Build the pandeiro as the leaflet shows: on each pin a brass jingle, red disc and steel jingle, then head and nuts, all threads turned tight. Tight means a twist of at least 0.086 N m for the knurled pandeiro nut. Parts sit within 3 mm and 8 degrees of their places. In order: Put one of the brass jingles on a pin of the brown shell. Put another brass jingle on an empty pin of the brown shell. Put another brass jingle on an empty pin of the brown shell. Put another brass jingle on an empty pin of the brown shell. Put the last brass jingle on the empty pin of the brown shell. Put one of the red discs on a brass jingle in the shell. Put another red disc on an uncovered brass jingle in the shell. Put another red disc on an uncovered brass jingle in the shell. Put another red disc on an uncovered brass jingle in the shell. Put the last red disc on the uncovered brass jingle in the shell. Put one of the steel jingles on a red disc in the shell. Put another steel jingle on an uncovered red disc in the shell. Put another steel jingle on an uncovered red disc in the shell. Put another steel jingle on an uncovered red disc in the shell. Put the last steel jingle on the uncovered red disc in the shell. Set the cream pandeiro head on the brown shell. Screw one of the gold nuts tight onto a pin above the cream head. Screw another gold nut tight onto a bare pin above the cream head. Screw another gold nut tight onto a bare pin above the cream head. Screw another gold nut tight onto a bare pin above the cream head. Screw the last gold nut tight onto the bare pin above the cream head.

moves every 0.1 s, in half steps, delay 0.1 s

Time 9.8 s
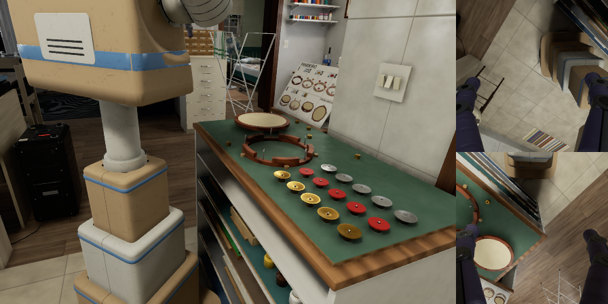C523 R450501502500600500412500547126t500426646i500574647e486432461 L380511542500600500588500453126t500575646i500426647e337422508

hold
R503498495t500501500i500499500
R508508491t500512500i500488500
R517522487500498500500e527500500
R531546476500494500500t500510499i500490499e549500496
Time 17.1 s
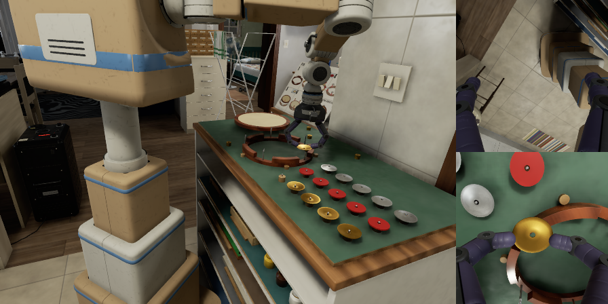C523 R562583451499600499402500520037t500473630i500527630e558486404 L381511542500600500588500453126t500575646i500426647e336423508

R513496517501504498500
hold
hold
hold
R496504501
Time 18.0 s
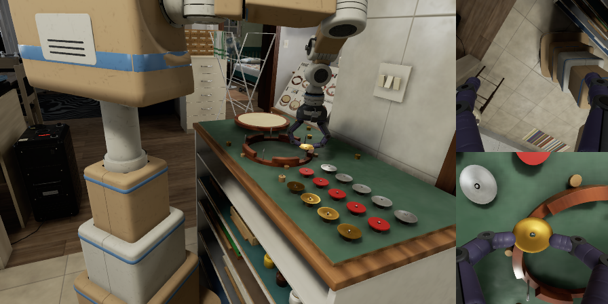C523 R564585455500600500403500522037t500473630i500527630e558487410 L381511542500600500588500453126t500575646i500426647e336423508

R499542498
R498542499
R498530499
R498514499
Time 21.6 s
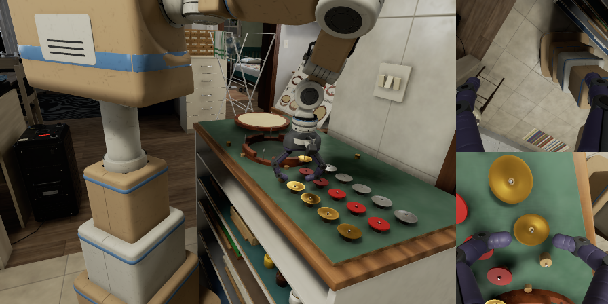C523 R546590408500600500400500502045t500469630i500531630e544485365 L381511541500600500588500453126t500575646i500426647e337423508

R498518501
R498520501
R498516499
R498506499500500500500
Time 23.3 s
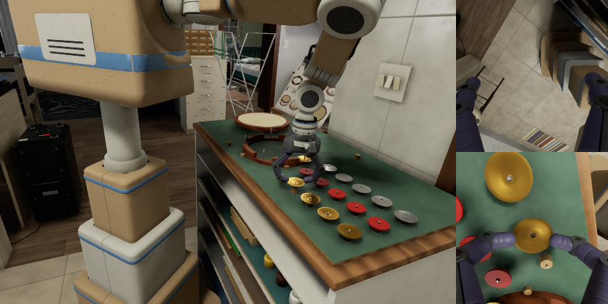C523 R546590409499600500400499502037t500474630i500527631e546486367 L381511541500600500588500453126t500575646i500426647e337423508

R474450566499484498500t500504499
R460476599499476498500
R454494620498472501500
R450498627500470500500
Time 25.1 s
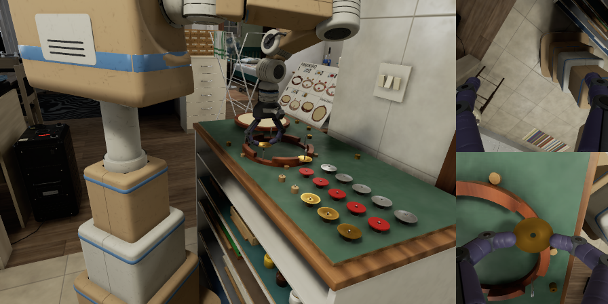C523 R529583453500600500406500467037t500474630i500527630e558488416 L381511542500600500588500453126t500575646i500426647e336423507

hold
R498504499
R498512501
R500516500
R499518498
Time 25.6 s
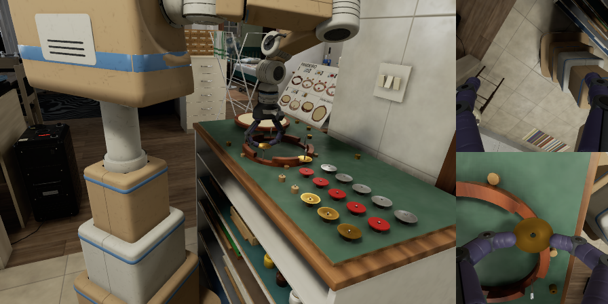C523 R529585453500600500406500467037t500474630i500527630e558490416 L381511542500600500588500453126t500575646i500426647e336423507

R499532496
R498544499
R499540498
R499528498
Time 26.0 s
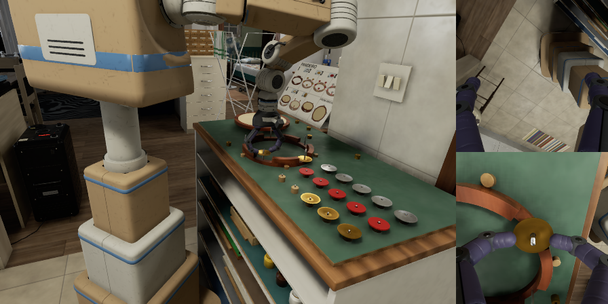C523 R529591453500600500406500467037t500474630i500527630e557493417 L381511542500600500588500453126t500575646i500426647e336423507

R499512498
hold
R498498499
hold
Rt500503499i500496499
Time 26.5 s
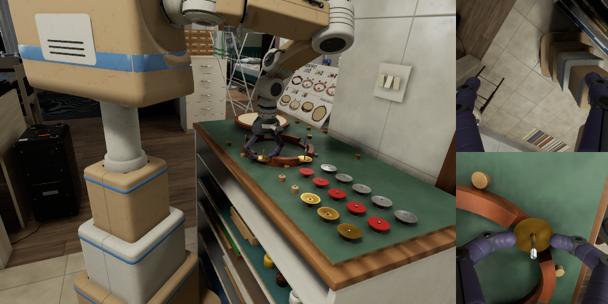C523 R529595453500600500406500467037t500474630i500527630e557495418 L381511542500600500588500453126t500575646i500426647e336423507

Rt500501500i500499500
Rt500499500i500501500
Rt500496500i500503500
Rt500496500i500504500
Rt500496500i500502500
Ri500501500
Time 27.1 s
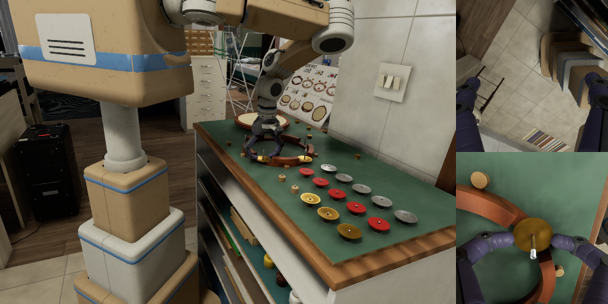C523 R529595453500600500406500467042t500471630i500530631e557495418 L381511542500600500588500453126t500575646i500426647e336423507

hold
R499494498
R499482498
R499468496
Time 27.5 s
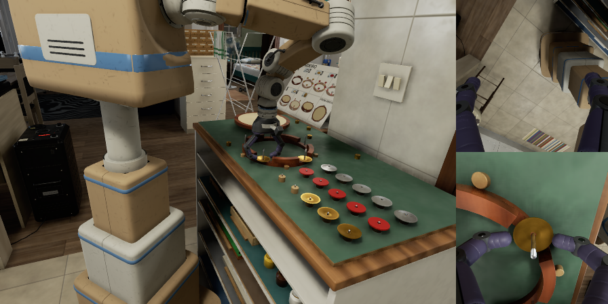C523 R529595453500600500406500467045t500469630i500531631e557495418 L381511542500600500588500453126t500575646i500426647e336423507

R501448489500502500500
R507436475500504500500
R519452444500510500500
R531474414500514500500
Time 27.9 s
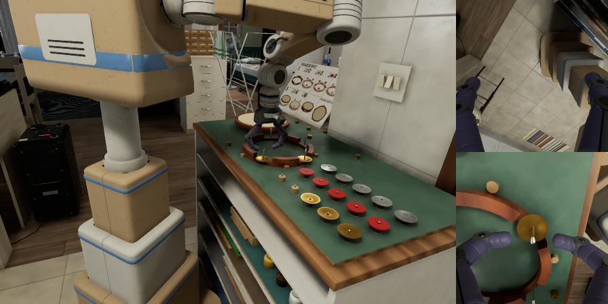C523 R531584450500600501405500468045t500469630i500531631e558490413 L381511542500600500588500453126t500575646i500426647e336423507

R541492390500518500500
R545498378498520501500
R545500376498522501500
R544500374500522500500
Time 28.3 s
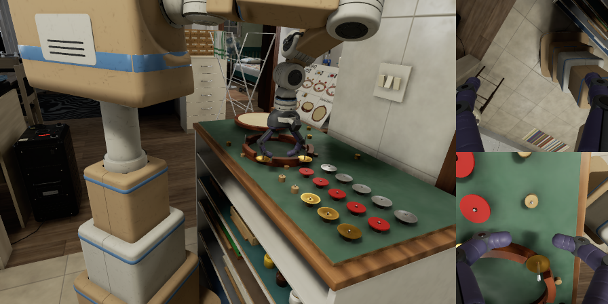C523 R539583427500600500402500481045t500469630i500531631e555487387 L381511541500600500588500453126t500575646i500426647e336423507

R545500376500520500500e427484372
R545502376500520500500e422486392
R537510393499518498500e435490421
R530518412499516498500e454492451
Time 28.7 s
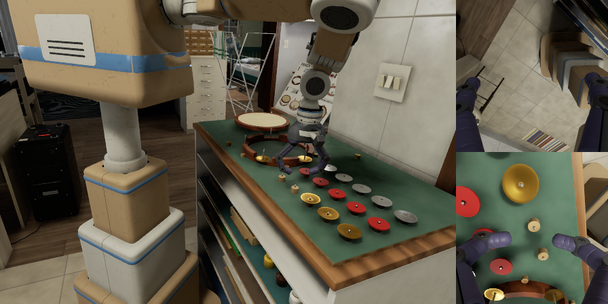C523 R548584403499600501400499496045t500469630i500531631e541484361 L381511541500600500588500453126t500575646i500426647e337423508

R518526449499510498500e482500482 Le502500499
R509528474e500506500 Le502498499
R502516493
R499504498
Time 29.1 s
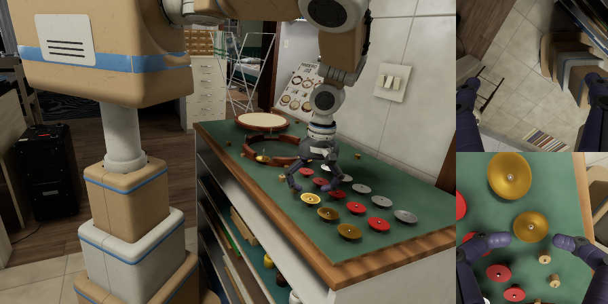C523 R552590393500600500400500502045t500469630i500531631e536484355 L381511542500600500588500453126t500575646i500426647e337423508

hold
hold
hold
hold
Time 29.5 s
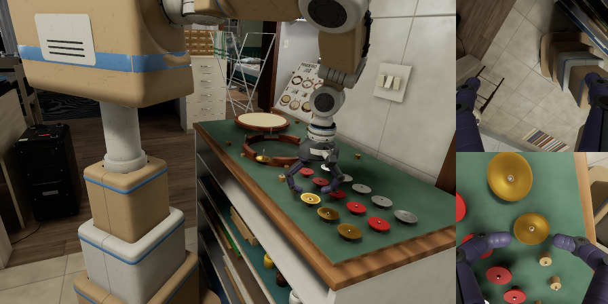C523 R552590393500600500400500502045t500469630i500531631e536484355 L381511541500600500588500453126t500575646i500426647e337423508

R496496501
hold
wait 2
R498508499
R499516498498502501500
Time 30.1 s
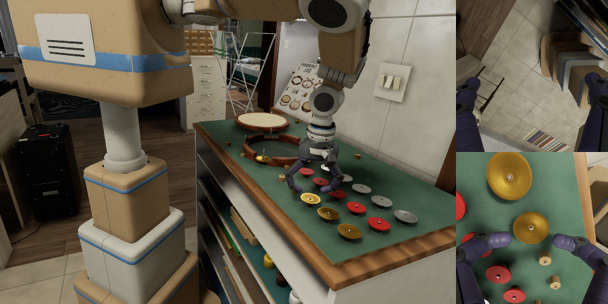C523 R552590393500600500400500501045t500469630i500531631e536484355 L381511541500600500588500453126t500575646i500426647e337423508

R499522498
R498520501
R498512499
hold
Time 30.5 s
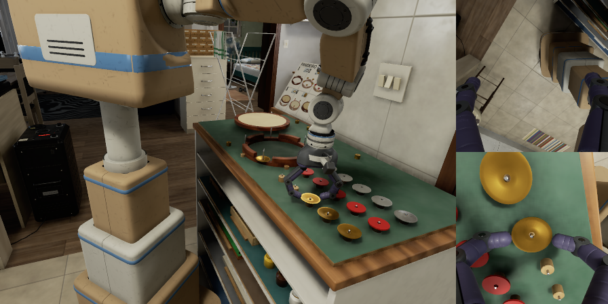C523 R552595393500600499400500502045t500469630i500531631e538485358 L381511542500600500588500453126t500575646i500426647e337423508

hold
hold
R496496499502498499500t500505500i500495500
Rt500507498i500492497
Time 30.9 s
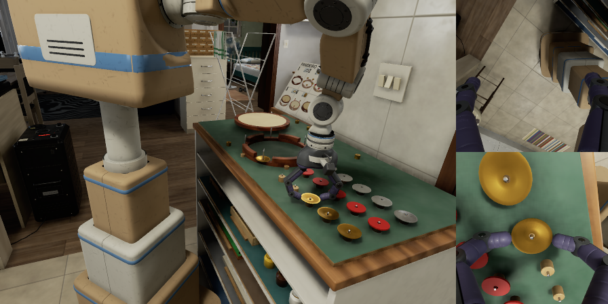C523 R552595393500600500400500502043t500470630i500530631e538485358 L381511541500600500588500453126t500575646i500426647e337423508

Rt500504500i500496500
Rt500503499i500496499
hold
R498496499t500503499i500496499
R498484499i500495499
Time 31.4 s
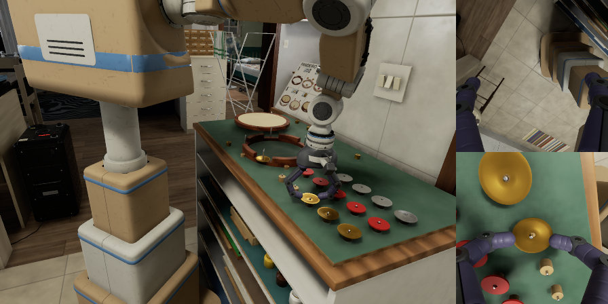C523 R552595393500600500400500501037t500473630i500527630e538485358 L381511542500600500588500453126t500575646i500426647e337423508

R496466501
R493446512t500504499
R488436529500496500500
R474450560500492500500
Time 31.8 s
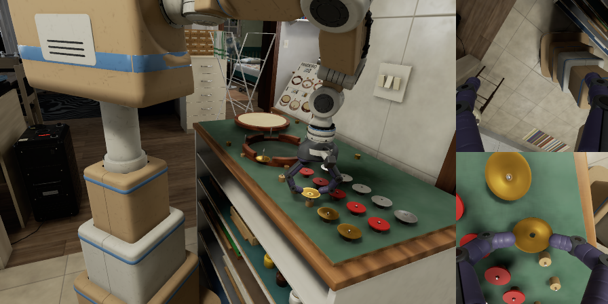C523 R551589394500600500400500501037t500473630i500527630e536483356 L381511541500600500588500453126t500575646i500426647e337423508

R462474590500490500500i500494498
R454490614500488500500
R450496621500486500500
R450498621500486500500
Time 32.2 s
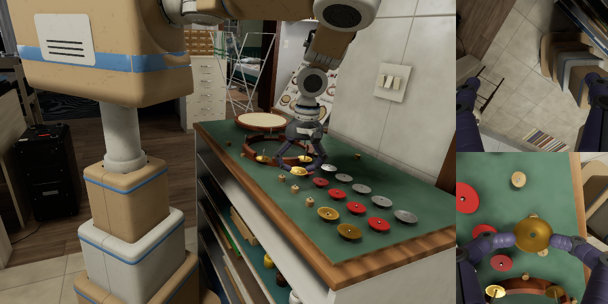C523 R544582414500600500400500494036t500474630i500527631e548485371 L381511542500600500588500453126t500575646i500426647e337423508

R449498624501486502500
R448496622501486502500e542514656
R448496620500486500500e527506661
R452496619500488500500e509500656
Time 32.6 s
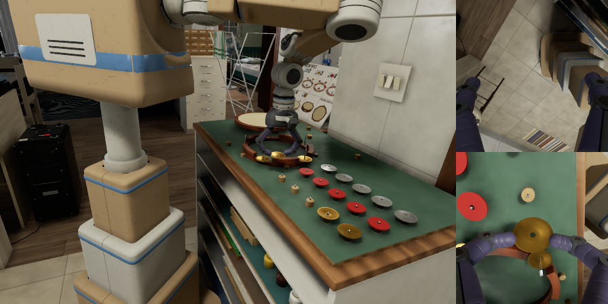C523 R535583436500600500401500485036t500474630i500527631e557488394 L381511542500600500588500453126t500575646i500426647e337423507

R450498619500488500500
R449498624502486499500
R448498620502486499500
R452496614502486501500
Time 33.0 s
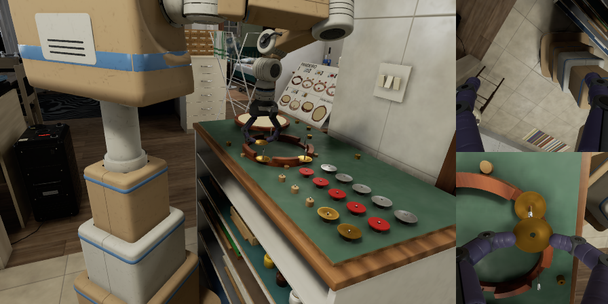C523 R525583464500600500403500475036t500474630i500527631e554489432 L381511542500600500588500453126t500575646i500426647e337422507

R456496605502488501500
R467498579502490499500
R479498550
R490498522
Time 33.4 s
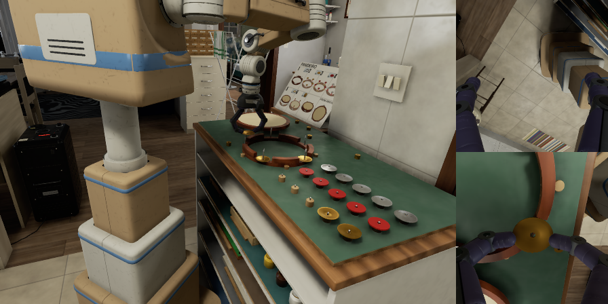C523 R517583482500600500405500468036t500474630i500527631e548490446 L381511542500600500588500453126t500575646i500426647e336422507

hold
hold
hold
hold
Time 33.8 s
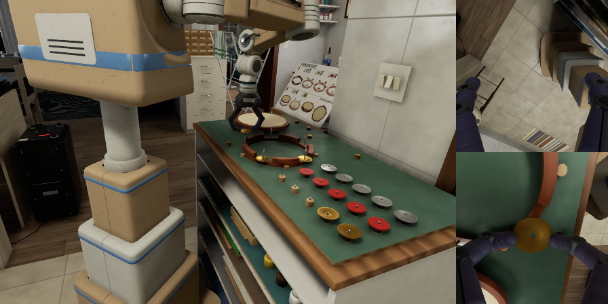C523 R516583486500600500406500467036t500474630i500527631e546490448 L381511542500600500588500453126t500575646i500426647e336422507

hold
hold
R501498496
hold
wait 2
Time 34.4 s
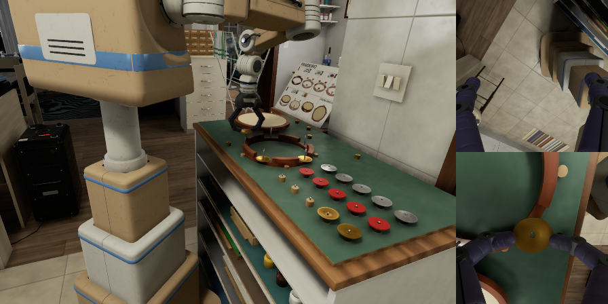C523 R516583485500600501406500467036t500474630i500527631e546490448 L381511542500600500588500453126t500575646i500426647e336422507

R500504500
R500510500
R500516500
R499518498
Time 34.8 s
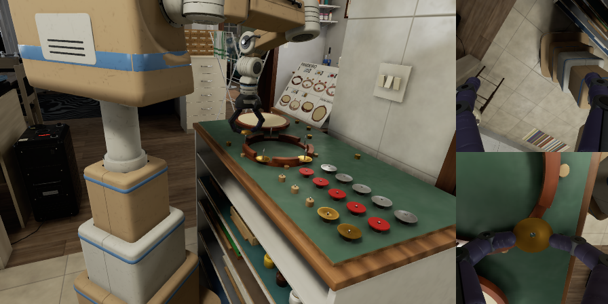C523 R516585486500600500406500467036t500474630i500527631e546491448 L381511542500600500588500453126t500575646i500426647e336422507

R499532498
R499544498
R499542496
R499528498
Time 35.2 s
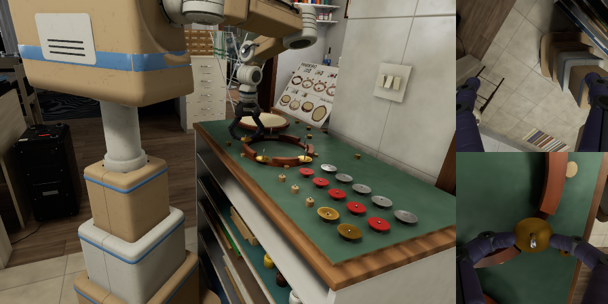C523 R516592486500600500406500467036t500474630i500527631e545495449 L381511542500600500588500453126t500575646i500426647e336422507

R499512498500498500500
hold
hold
hold
hold
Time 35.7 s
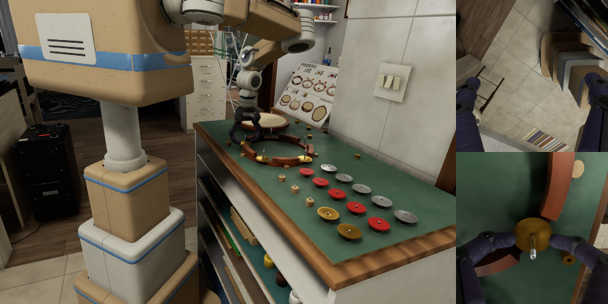C523 R516595486500600500406500466036t500474630i500527631e544498449 L381511542500600500588500453126t500575646i500426647e336422507

R499498498t500503499i500496499
Rt500501500i500499500
Rt500499500i500501500
Rt500496500i500503500
Rt500495500i500504500
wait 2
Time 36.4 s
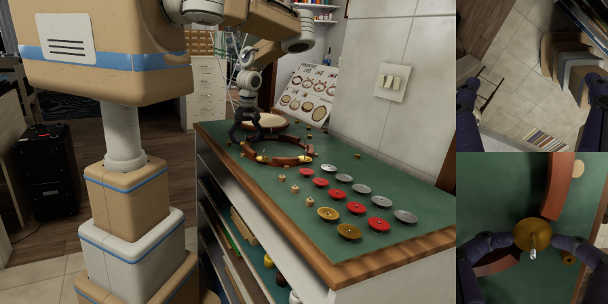C523 R516595486500600500406500466042t500470630i500529631e544498449 L381511542500600500588500453126t500575646i500426647e336422507

hold
R499494498
R499484498
R501468496
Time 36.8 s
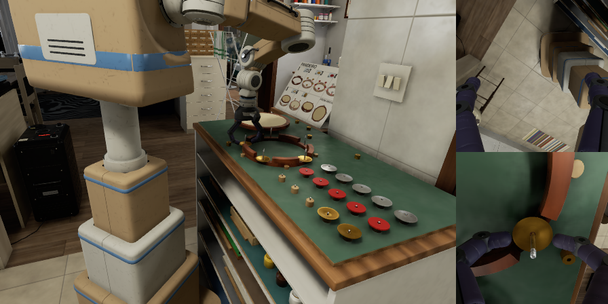C523 R516595486500600500406500466046t500469630i500531631e544498449 L381511542500600500588500453126t500575646i500426647e336422507

R503448489e512466492
R509436474500498500500e520456482
R519450444500494500500
R531474416500490500500
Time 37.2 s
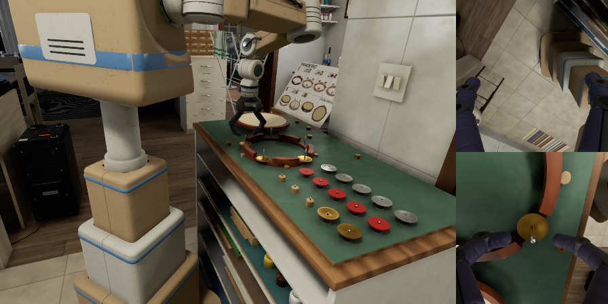C523 R517584483500600501406500465046t500469630i500531631e547491447 L380511542500600500588500453126t500575646i500426647e336422507

R541490392498488501500
R546496382498488501500
R547500378498486501500
R545500378500486500500
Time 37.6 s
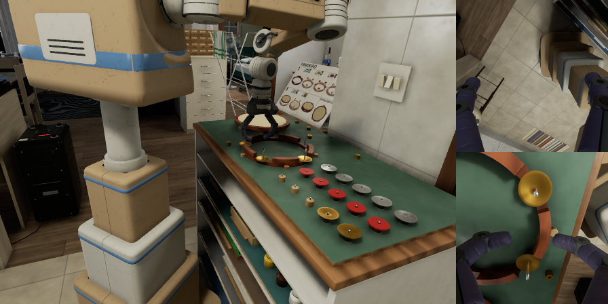C523 R526583461500600500409500458046t500469630i500531631e556489428 L381511542500600500588500453126t500575646i500426647e336422507

R547500376500486500500
R545500378500486500500
R547500376498486499500
R547500376499486498500
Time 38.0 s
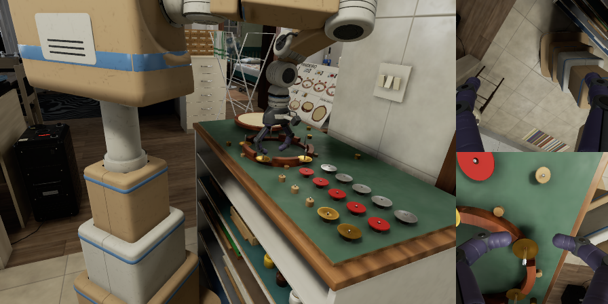C523 R537583433500600501415500448046t500469630i500531631e556487390 L381511541500600500588500453126t500575646i500426647e337422507

R547498376500486500500
R545498378500486500500e430486368
R545498378499486498500e423490387
R544500381498486499500e425492409
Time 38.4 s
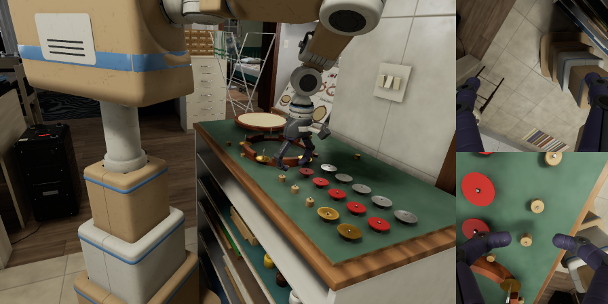C523 R545583411500600501420500441046t500469630i500531631e546485368 L381511541500600500588500453126t500575646i500426647e337422508

R545500378498486499500
R545500383500486500500
R538508395500488500500
R531518414499490498500e472496477
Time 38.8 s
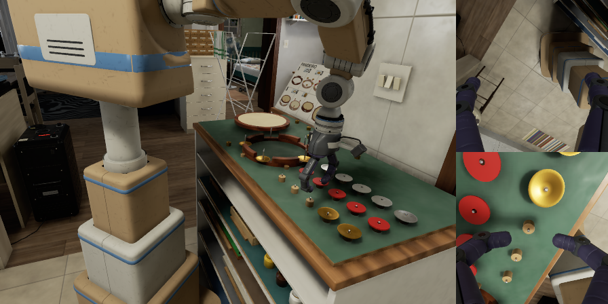C523 R555584387499600501425500433046t500469630i500531631e532482352 L381511542500600500588500453126t500575646i500426647e337423508

R518526449e492508494
R508526477499496498500e502512501
R500516494
hold
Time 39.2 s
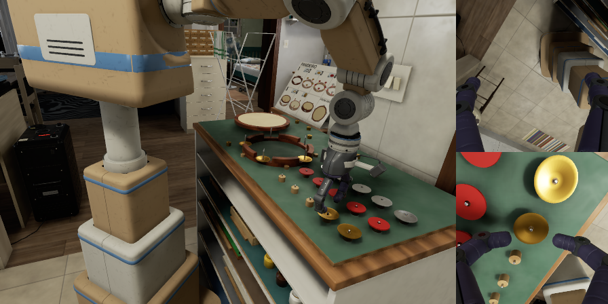C523 R558590377500600500428500430046t500469630i500531631e529483350 L381511541500600500588500453126t500575646i500426647e337423508

hold
hold
hold
R498498501
R498502501
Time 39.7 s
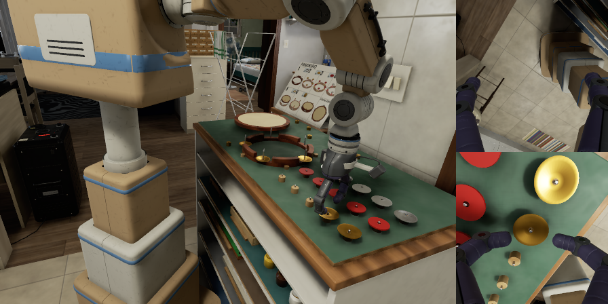C523 R558590377500600500428500430046t500469630i500531631e529483350 L381511541500600500588500453126t500575646i500426647e337423508

R497510503
R497518503
R496520501
R498514499
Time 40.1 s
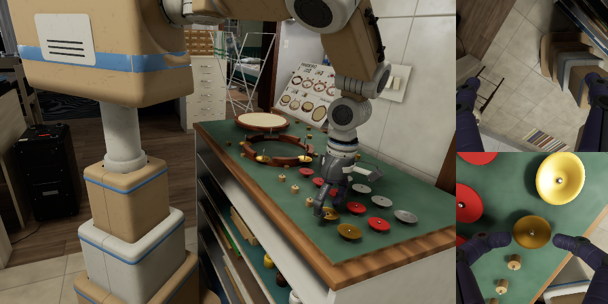C523 R558594378500600500428500430046t500469630i500531631e531484351 L381511542500600500588500453126t500575646i500426647e337423508

R498506499
hold
hold
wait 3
R494496502
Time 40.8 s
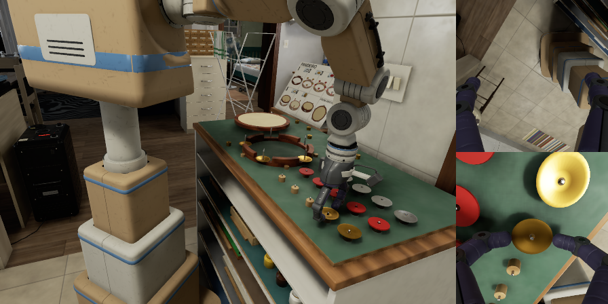C523 R558595378500600500428500430046t500469630i500531631e531485351 L381511541500600500588500453126t500575646i500426647e337423508

R495496504
hold
hold
hold
R499496496498502501500
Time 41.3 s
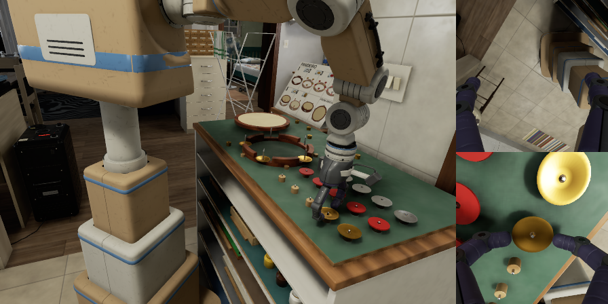C523 R558595378500600500428500430046t500469630i500531631e531485351 L381511542500600500588500453126t500575646i500426647e337423508

R498496494
hold
hold
hold
R498498499501498498500t500503500i500495500
